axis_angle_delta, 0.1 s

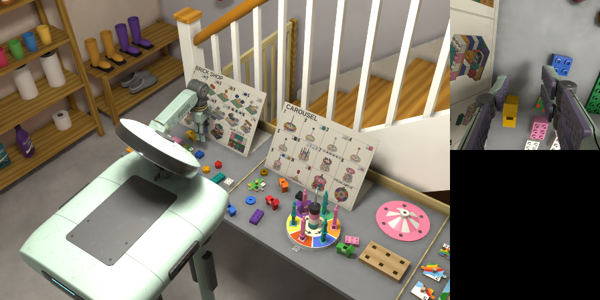R 740 344 85, 1 0 -100, -100 -8 -1, 41. Base. Camera -488 -714 1448, 59 45 -67, 56 -82 -6

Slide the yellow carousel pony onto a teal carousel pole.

position: 0.0 -0.1 0.1
base: 0.6 1.8 0.0
